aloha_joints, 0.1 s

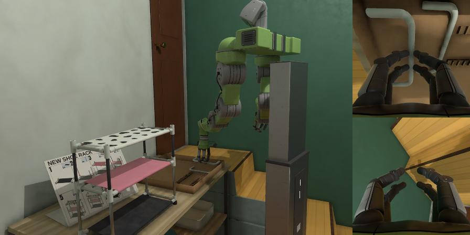R joints 62 -26 67 66 152 93 18, 315 -632 991, 23 -44 -87, 34 87 -35, 24, tips 19 -20 146, 18 20 147, -18 20 147, -18 -20 146. L joints -39 15 35 32 28 -97 -10, 474 -107 833, 3 1 -100, -20 98 1, 6, tips 18 11 146, 18 -11 146, -18 -11 146, -18 11 146. Torso joints 820. Base. Camera -553 1263 1373, 67 -73 -14, -74 -68 -3
[-0.674, 0.253, 0.619, 0.563, 0.484, -1.697, -0.175, 0.05, 0.018, 0.011, 0.146, 0.018, -0.011, 0.146, -0.018, -0.011, 0.146, -0.018, 0.011, 0.146, 1.076, -0.447, 1.171, 1.156, 2.653, 1.628, 0.306, 0.19, 0.019, -0.020, 0.146, 0.018, 0.020, 0.147, -0.018, 0.020, 0.147, -0.018, -0.020, 0.146, 0.820, 0.000, 0.000, 0.000]

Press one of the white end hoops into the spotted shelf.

[-0.647, 0.191, 0.677, 0.636, 0.401, -1.727, -0.239, 0.00, 0.018, -0.004, 0.138, 0.018, 0.010, 0.135, -0.018, 0.010, 0.135, -0.018, -0.010, 0.135, 1.076, -0.447, 1.171, 1.156, 2.653, 1.628, 0.307, 0.20, 0.019, -0.020, 0.146, 0.018, 0.020, 0.147, -0.018, 0.020, 0.146, -0.018, -0.020, 0.146, 0.820, 0.000, 0.000, 0.000]
